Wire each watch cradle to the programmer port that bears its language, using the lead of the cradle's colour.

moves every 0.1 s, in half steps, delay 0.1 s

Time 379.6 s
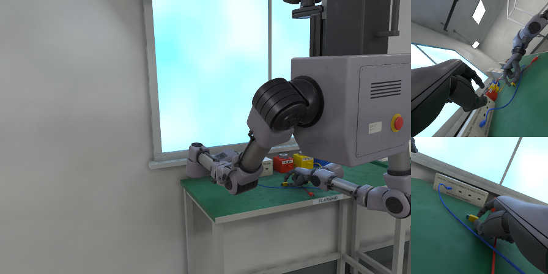C512 R591638627456583535479452585000t525558616i524589625m505536572r489532567l474532562e651611516 L536611618558559556435575488009t515471624i522437626m505457574r489460566l473462560e525588519

Rt498498500
Rt497491504i499493500
Rt497488506i499488501
Rt498487506
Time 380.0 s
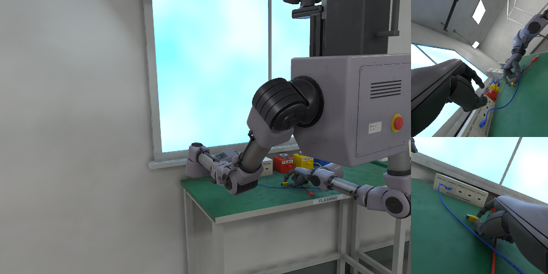C512 R591637627456583536479452585000t524556616i524585625m505536572r489532567l474532562e651611516 L536611618558559556435575488009t515471624i522437626m505457574r489460566l473462560e525588519

R500504498t499488504i498483497
Rt500490503i498483497
Rt501490504i499483496
Rt501490505i499484495
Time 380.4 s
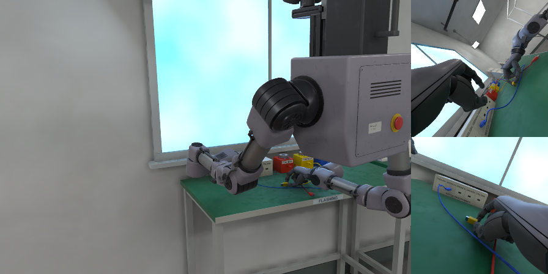C512 R591637628456582536479452585000t524552617i523570624m505536572r489532567l474532562e651611516 L536610618558559556435575488009t515471624i522437626m505457574r489460566l473462560e525588519

Rt501492507i499484495
Rt500498505i499484494
Rt498504503
Rt496502502i499486495
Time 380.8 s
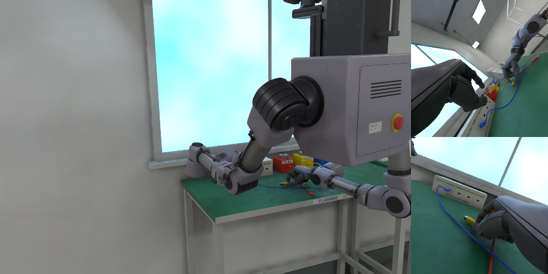C512 R591636628456582536479451585000t526552621i522566623m505536572r489532567l474532562e651611516 L536610618558559556435575488009t515471624i522437626m505457574r489460566l473462560e525588519

Rt494502500
R496516496498500498500t493501499
Rt492501499
hold
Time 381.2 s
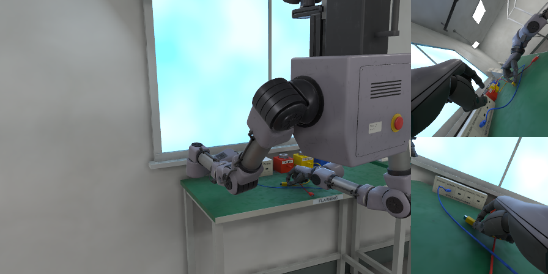C512 R591636628456582536479451585000t523554621i522563622m505536572r489532567l474532562e651611516 L536611618558559556435575488009t515471624i522437626m505457574r489460566l473462560e525588519

Rt496498501i499490496
Rt496484505i500503498
Rt497477505i501508499
Rt500481504i501511501
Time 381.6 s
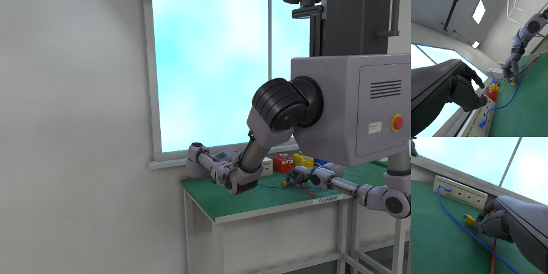C512 R590636628456582537479451585000t522555621i522565621m505536572r489532567l474532562e651611516 L536610618558559556435575488009t515471624i522437626m505457574r489460566l473462560e525588519

Rt502481504i501515502
Rt502475505i501514501
Rt501468507i501512499
Rt498459508i501511498
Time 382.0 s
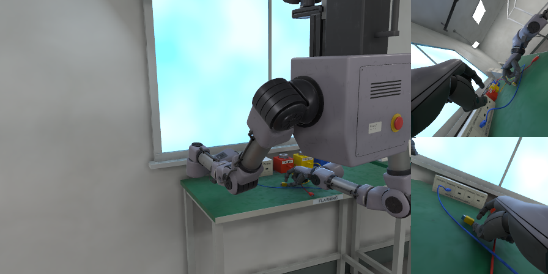C512 R591636628456582537479451585000t525549619i524582623m505536572r489532567l474532562e651611516 L536610618558559556435575488009t515471624i522437626m505457574r489460566l473462560e525588519

R500514494t495463508i501507499
Rt492469507
Rt489473506
Rt486478506
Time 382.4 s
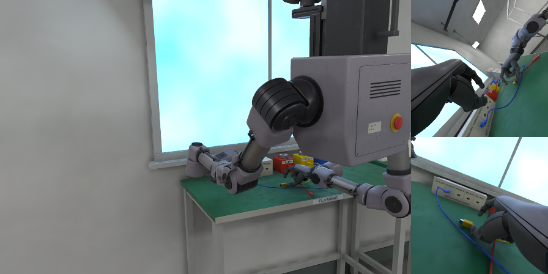C512 R590635629456582537479450584005t525543621i525591621m505536572r489532567l474532562e651611516 L536610618558559556435575488009t515471624i522437626m505457574r489460566l473462560e525588519

Rt486482506
Rt487483505
hold
Rt490478504
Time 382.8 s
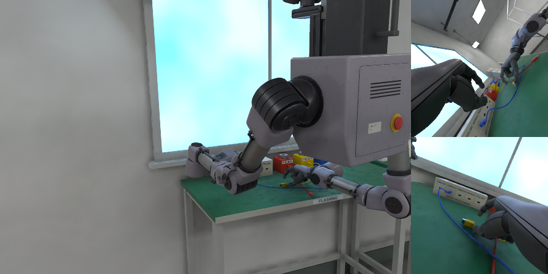C512 R590635627455581537479450584001t521548622i525591621m505536572r489532567l474532562e651611516 L535611618558559556435575488009t515471624i522437626m505457574r489460566l473462560e525588519

Rt493477504
Rt497481503
Rt499482502
Rt500480503
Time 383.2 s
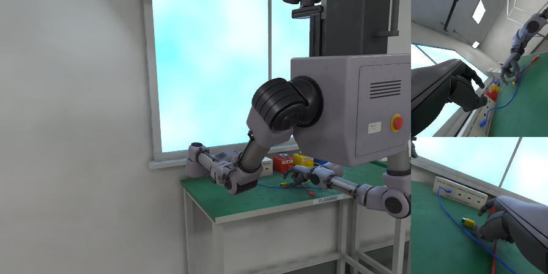C512 R590635628456582537479451584001t522548620i525591621m505536572r489532567l474532562e651611516 L536610618558559556435575488009t515471624i522437626m505457574r489460566l473462560e525588519

Rt500478505
Rt499478508
Rt498481509
Rt497489508
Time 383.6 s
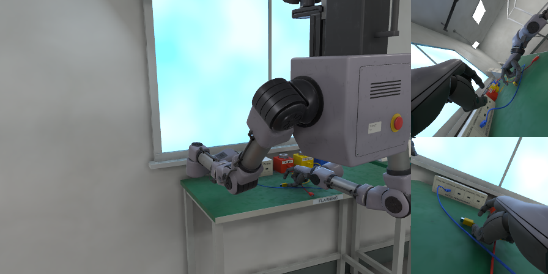C512 R591636628456582537479451584003t525546619i525591621m505536572r489532567l474532562e651611516 L536610618558559556435575488009t515471624i522437626m505457574r489460566l473462560e525588519

Rt495490507
Rt492485507
Rt490479507
Rt489471505
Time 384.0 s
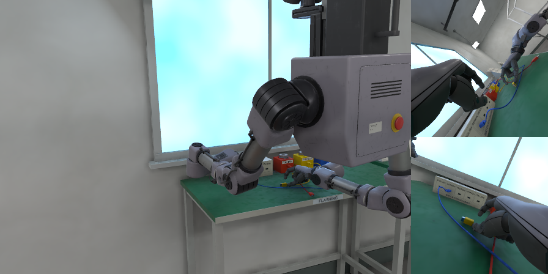C512 R591635627456582537479451584000t524551623i525591621m505536572r489532567l474532562e651611516 L536611618558559556435575488009t515471624i522437626m505457574r489460566l473462560e525588519

Rt492485502
Rt494485502
Rt495485501
Rt497485501
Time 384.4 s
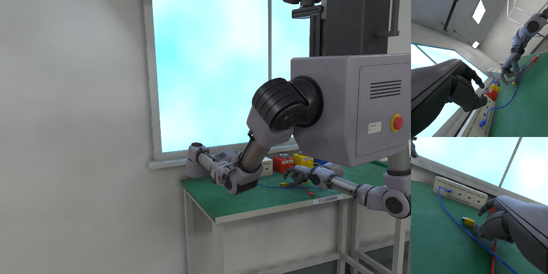C512 R590636627456582536479451585000t522550620i525591621m505536572r489532567l474532562e651611516 L536611618558559556435575488009t515471624i522437626m505457574r489460566l473462560e525588519

Rt498482503
Rt498479506
Rt499479508
R504512494t499481509 L500500496
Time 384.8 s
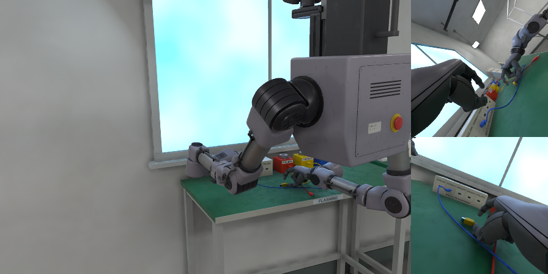C512 R590636628456582536479451585002t523547618i525591621m505536572r489532567l474532562e651611516 L536610618558559556435575488009t515471624i522437626m505457574r489460566l473462560e525588519

R502506492t499488508e500490498 L500492496e500490500
R500492492t498492507e498476498 L500480496e500476500
R500476494t495488506e498462498 L500464498e502462500
R500458496t494487505e500456500 L500452500e502458500
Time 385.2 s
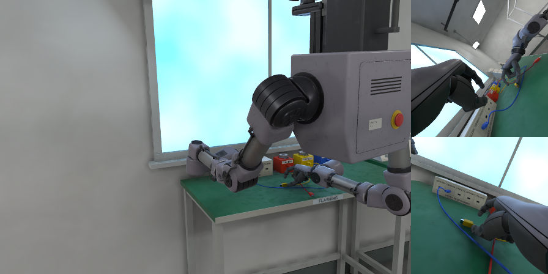C512 R591634628456583536479452585005t523543624i525591621m505536572r489532567l474532562e651609516 L536607618558559556435575488009t515471624i522437626m505457574r489460566l473462560e525586519

R500448500t496492501i500499500e500456500 L500446500e502458498
R500450502t501503498i500498502e500456502 L500452500e502458498
R500456502i500496503e500456502 L500456500e502458500
R500456500t503508497e500456500 L500456500e502456500
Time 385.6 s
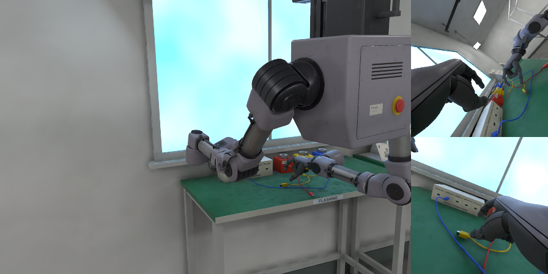C512 R591624627457583536478452585012t520536626i524590623m505536572r489532567l474532562e651600516 L536597618558559556435575488009t515471624i522437626m505457574r489460566l473462560e526578519

R500456500t502505498i500499502e500456500 L500456500e500458500
R500458500e500458500 L500460500e500458500
R500462500e500458500 L500462500e500458500
R500464500e500458500 L500462500e500458500
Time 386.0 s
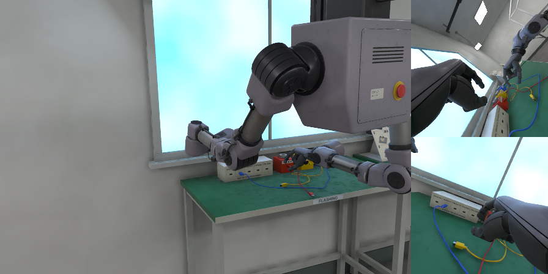C512 R591615627457583536478452585005t522542624i524588625m505536572r489532567l474532562e651591516 L536588618558559556435575488009t515471624i522437626m505457574r489460566l473462560e526569519

R500460500e500458500 L500458500e500458500
R500458500e500456500 L500458500e500458500
R500466500e498458498 L500466500e500458500
R500480500e498466498 L500480500e498464500
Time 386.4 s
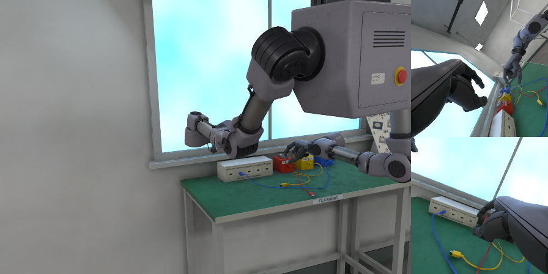C512 R591606627457583536478452585005t522542623i524588625m505536572r489532567l474532562e651582516 L536579618558559556435575488009t515471624i522437626m505457574r489460566l473462560e526560519

hold
hold
hold
R500498500
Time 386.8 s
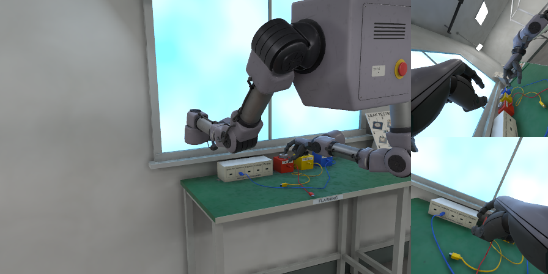C512 R591605627457583536478452585005t522542623i524588625m505536572r489532567l474532562e651578516 L536578618558559556435575488009t515471624i522437626m505457574r489460566l473462560e525555519

hold
B503500500
B513503497
B529507494
B544511491
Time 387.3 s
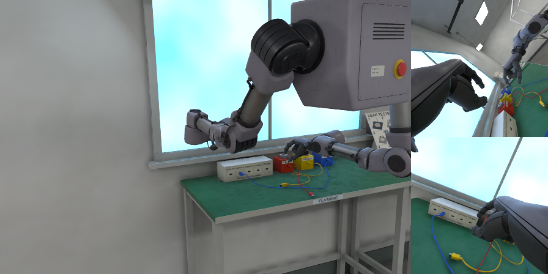C512 R590605628457583536479452585005t522542623i524588625m505536572r489532567l474532562e649578517 L535578618558559556435575488009t515471624i522437626m505457574r489460566l473462560e524555521

B553513490
B554514489
B550513490
B540510492
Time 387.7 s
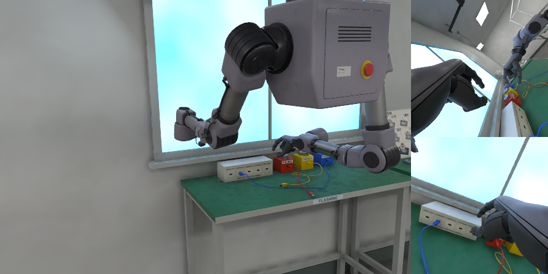C512 R579605643458583537481452586005t522542623i524588625m505536572r489532567l474532562e636578530 L524578635559559554434575490009t515471624i522437626m505457574r489460566l473462560e510555537

B523506495
hold
hold
hold
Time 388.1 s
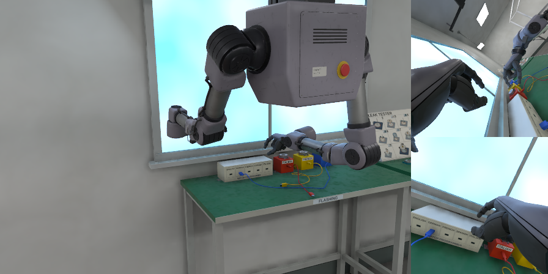C512 R572605652458583538482452586005t522542623i524588625m505536572r489532567l474532562e627578537 L517577645560559553434575492009t515471624i522437626m505457574r489460566l473462560e502555547

hold
hold
hold
hold
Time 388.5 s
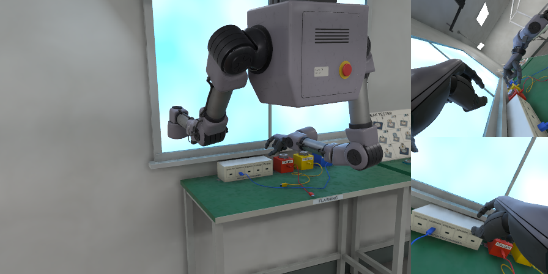C512 R573605651458583538482452586005t522542623i524588625m505536572r489532567l474532562e628578537 L518578644560559553434575491009t515471624i522437626m505457574r489460566l473462560e503555546

Rt500499500
Rt499490503i500504501r500501500
Rt496472504i500507501m500503501r500502500
Rt495461503i501513500m500505501r500504500l500502499
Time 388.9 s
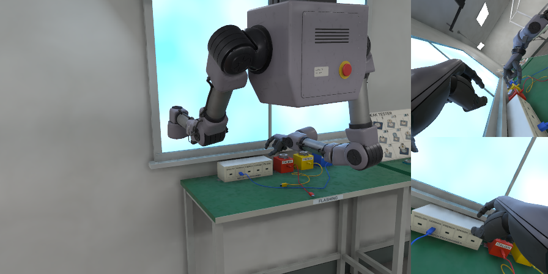C512 R573605651458583538482452586007t522540624i524589626m505536572r489533567l474532562e628578537 L518578644560559553434575491009t515471624i522437626m505457574r489460566l473462560e503555546

Rt495465499i501512499m500506502r500505501l499503500
Rt496470495m500505502r500505500l499503500
Rm500503501r500504499l499503499
hold
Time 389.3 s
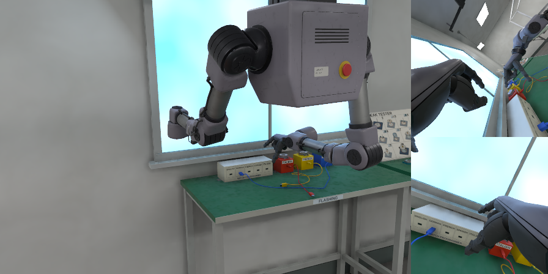C512 R573605651458583538482452586060t516498626i526603625m505542574r489538567l474535562e628578537 L518578644560559553434575491009t515471624i522437626m505457574r489460566l473462560e503555546

Rl500502498
Rl500501499
R502502498t500502501i500497501
R504506494496502498500t500506501i499494500
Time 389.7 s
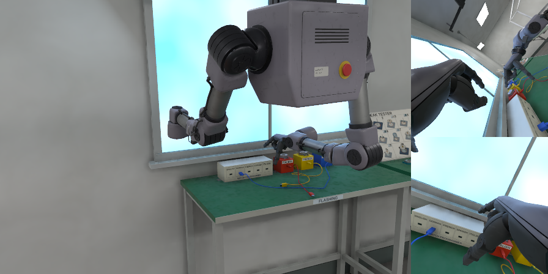C512 R573605651458583538482452586071t515488623i526603625m505544574r489540566l473537559e628578537 L518578644560559553434575491009t515471624i522437626m505457574r489460566l473462560e503555546

R510514488490506494500t500509501i499491500
R516524480484510488500t500511501i499490500
R520534474478512484500t500511501i499491496
R524540468474514482500t500507499i499490491
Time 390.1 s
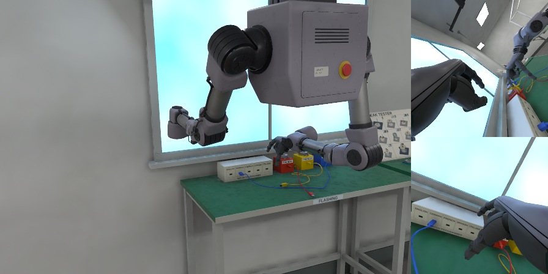C512 R576609648465588533484460590054t515499626i525592626m505544574r489540566l473537559e627578535 L518578644560559553434575491009t515471624i522437626m505457574r489460566l473462560e503555546

R528544466472514482500t500504496i500490487
R530546464470516480500t500506492i500491488
R530548464470516480500t500508488i499491493
R528546466470516480500t500509487i499490497
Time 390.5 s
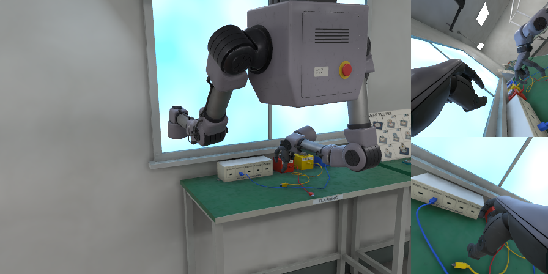C512 R582618640479596517491481598038t515508620i524578611m505544574r489540566l473537559e624578533 L518578644560559553434575491009t515471624i522437626m505457574r489460566l473462560e503555546

R528544468472514480500t500510491i499490499
R526542470474514482500t500510495i499490499
R522536474478512484500t500510499i500495500
R514524482484508488500t500510499i500495500
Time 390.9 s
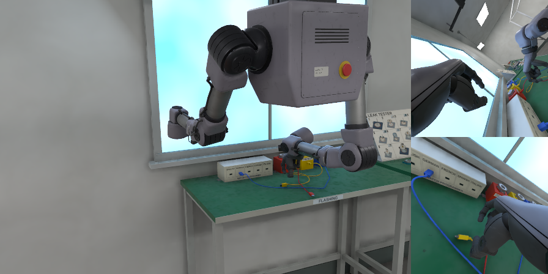C512 R588628632492600499500501600019t516520609i523565609m505544574r489540566l473537559e621578532 L518578644560559553434575491009t515471624i522437626m505457574r489460566l473462560e503555546

R508514490490504494500t500510500i500496500
R504506496496502498500
Rt500499499i499495498m500500499
Rt500495500i500499500m500499500
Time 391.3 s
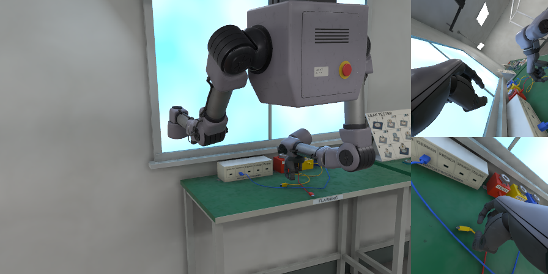C512 R590630630496600493503507600006t516531609i522561609m505544574r489540566l473537559e620578533 L518578644560559553434575491009t515471624i522437626m505457574r489460566l473462560e503555546

Rt500498500m500500501
Rt500504500i500502501m500500501
hold
Rt501508497i500494497m500500498r500500499l500500499
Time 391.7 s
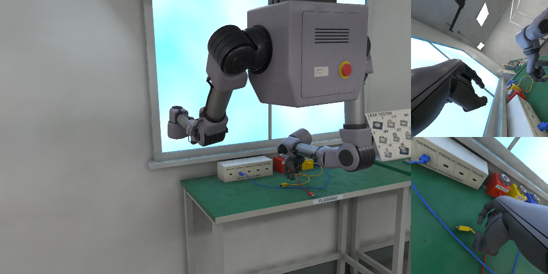C512 R590630630496600493503507600007t516530608i522560609m505544575r489540566l473537559e620578533 L518578644560559553434575491009t515471624i522437626m505457574r489460566l473462560e503555546

Rt500501500i500501500m500500499r500499500l500500501
R498502500500498500500t500500501i500501501r500500501l500500501
R494506498504494502500m500500501r500500501
R492512496508490502500
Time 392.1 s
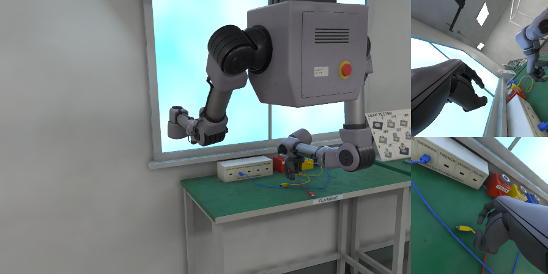C512 R590630630496600493502507600004t516533608i522560609m505543574r489540566l473537560e620578533 L518578644560559553434575491009t515471624i522437626m505457574r489460566l473462560e503555546

R490522494510486504500l500500499
R490524496510488504500
R494524498506494502500
R498518500
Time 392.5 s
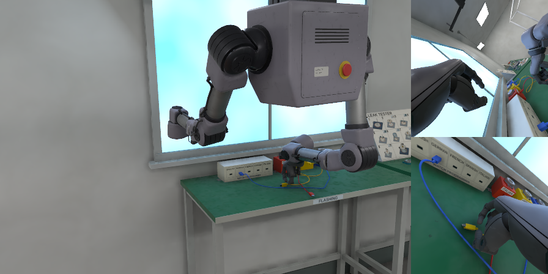C512 R588635630495600499494500600004t516532609i522560610m505544574r489540566l473537559e621578530 L518578644560559553434575491009t515471624i522437626m505457574r489460566l473462560e503555546

R498512502
R500506502
hold
hold
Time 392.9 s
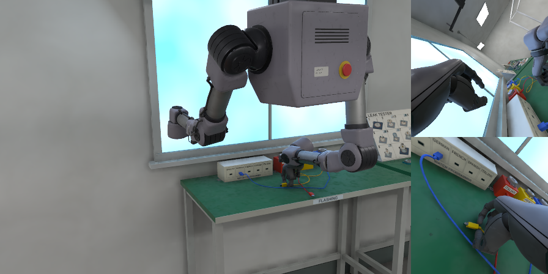C512 R588637630495600499494500600004t516532609i522560610m505544574r489540566l473537559e621578530 L518578644560559553434575491009t515471624i522437626m505457574r489460566l473462560e503555546

Rt500503500i500497500
Rt500505500i500495500
Rt500505500i500495500
Rt500504500i500495500
Rt500503500i500495500
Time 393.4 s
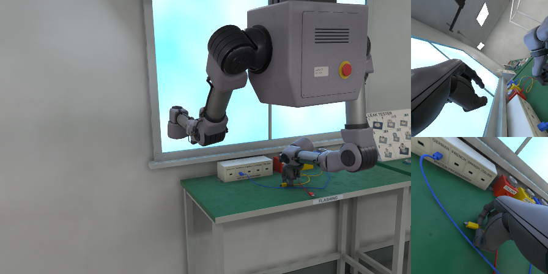C512 R588637630495600500494500600000t516537609i522556610m505544574r489540566l473537559e621578530 L518578644560559553434575491009t515471624i522437626m505457574r489460566l473462560e503555546

Rt500499499i500499499
Rt501503498i500496497m500500499r500500499
Rt501507497i500493496m500500497r500500497l500500497
Rt501507497
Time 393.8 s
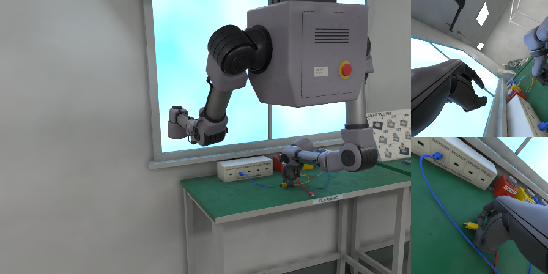C512 R588637630495600499494500600000t516537608i521553609m505544574r489540566l473537559e621578530 L518578644560559553434575491009t515471624i522437626m505457574r489460566l473462560e503555546

Rm500500497r500500497
Rm500500497r500500497l500500498
Rm500500497r500500497l500500498
Rm500500497r500500497l500500498
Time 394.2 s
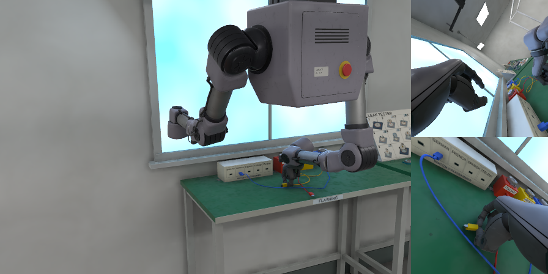C512 R588637630495600500494500600000t515538608i521552610m505544570r489540562l473537556e621578530 L518578644560559553434575491009t515471624i522437626m505457574r489460566l473462560e503555546

Rm500500497r500500497l500501498
hold
Rt501505498i500496498m500500497r500501498l500501498
hold
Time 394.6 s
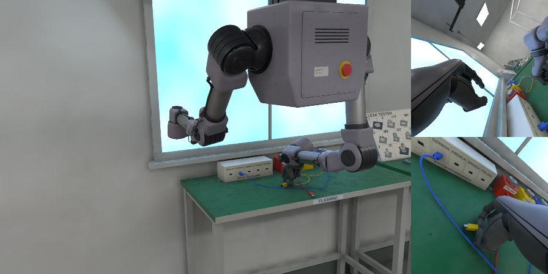C512 R588637630495600500494500600000t515538608i521552610m505544566r489540558l473538553e621578530 L518578644560559553434575491009t515471624i522437626m505457574r489460566l473462560e503555546

R500498500
R500494500m500501501r500501501l500501501
R500488500
R500476500
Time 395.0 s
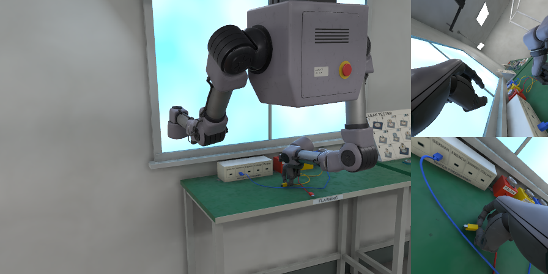C512 R588636630495600500494500600000t515538608i521552610m505544565r488541558l473539553e621578530 L518578644560559553434575491009t515471624i522437626m505457574r489460566l473462560e503555546

R500470500
R500470500
R500478500
R500486500
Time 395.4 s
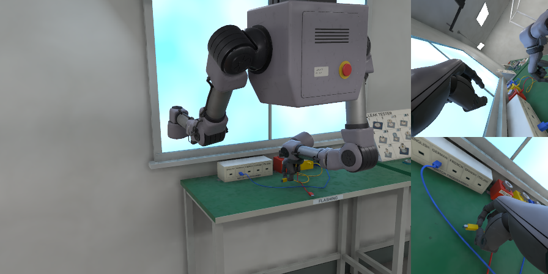C512 R588630630495600500494500600000t515538608i521552610m505545566r488542559l472539553e621578530 L518578644560559553434575491009t515471624i522437626m505457574r489460566l473462560e503555546

hold
hold
hold
R494492502496498500500 L498508490500504502500
R486482504490494500500 L496520476500510504500
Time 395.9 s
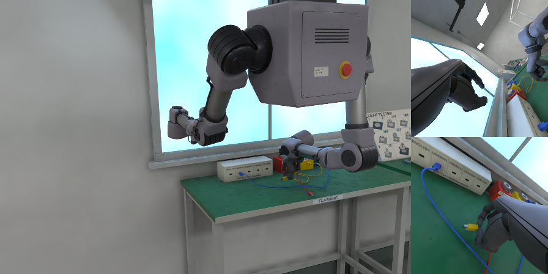C512 R588629630495600499494500600000t515538608i521552610m505545566r488542559l472539553e621578530 L518578644560559553434575491009t515471624i522437626m505457574r489460566l473462560e503555546

R474464506482490500500 L491536458500518508500
R462450508474488500500 L487542448500522510500
R450444511468484500500 L489538452500520510500
R440446513466482502500 L492524466500514506500
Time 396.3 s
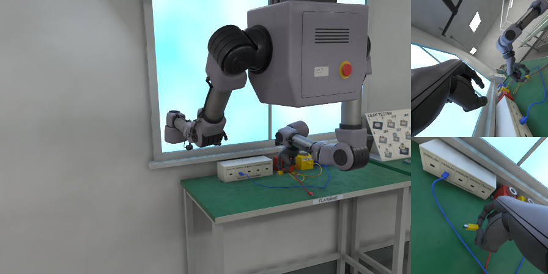C512 R582621631495599485487514598000t515538608i521553610m505545566r488542559l472539553e617579536 L516585635563563546429571500009t515471624i522437626m505457574r489460566l473462560e501556545

R432454513466484502500 L496512482500508502500
R424462515466484500500
R420468515468484500500 L500500500
R418470515468484500500
